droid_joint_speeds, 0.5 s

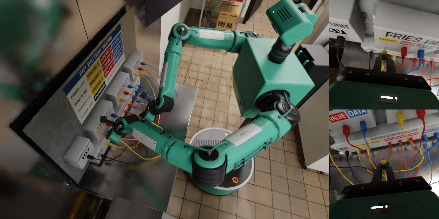R joints 99 -4 -116 84 -116 75 -68, 654 97 187, 59 -15 -79, -26 -96 -1, 14. L joints 100 37 -117 82 76 -38 42, 799 227 207, 59 -17 -79, -27 -96 1, 14. Torso joints 639. Base. Camera 558 693 1043, -3 -61 -79, -100 -2 5

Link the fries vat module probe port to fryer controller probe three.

[0.00, 0.00, 0.00, 0.00, 0.00, 0.00, 0.00, 1.00, -0.01, -0.04, 0.01, -0.05, -0.01, -0.01, 0.02, 1.00, 0.000, 0.000, 0.000, 0.000]
